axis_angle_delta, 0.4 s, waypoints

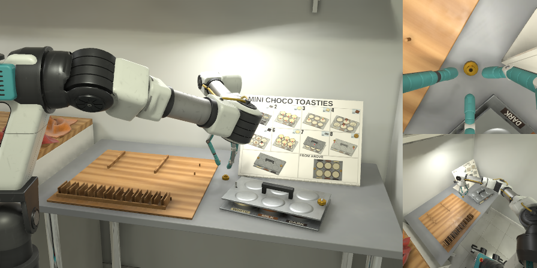R 565 -541 823, 0 1 -100, -23 -97 -1, 37, tips 0 -25 200, 22 13 200, -22 12 200. Base. Camera -870 -398 1421, 95 -4 -32, -3 -100 1

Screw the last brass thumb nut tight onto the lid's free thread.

position: 0.2 0.0 -5.2; rotation: -0.01 0.00 1.00 12.0; gripper: 3.7; thumb: 0.0 0.0 0.0; index: 0.0 0.0 0.0; middle: 0.0 0.0 0.0
